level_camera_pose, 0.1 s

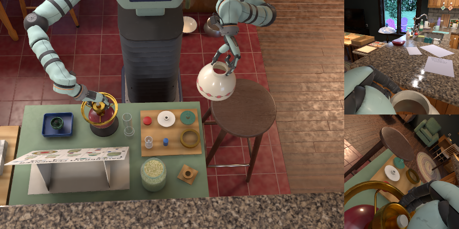R -250 1251 674, 0 100 0, 100 0 -6, 47, tips 13 8 105, 18 68 105, 4 67 106. L 213 966 677, -48 70 -53, -75 0 67, 33, tips 12 -7 104, 12 -69 105, 5 -38 52. Base. Camera 1432, 4 89 45, 100 -4 0
R438813418500600500600500494047t500500500i500500500m500500500 L553742419452570447425500567033t500500500i500500500m500500500 B500500500

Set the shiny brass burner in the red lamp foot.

R438815418500600500600500494032t503536491i499477494m501487497 L553741419452570447425500566018t503471494i504529493
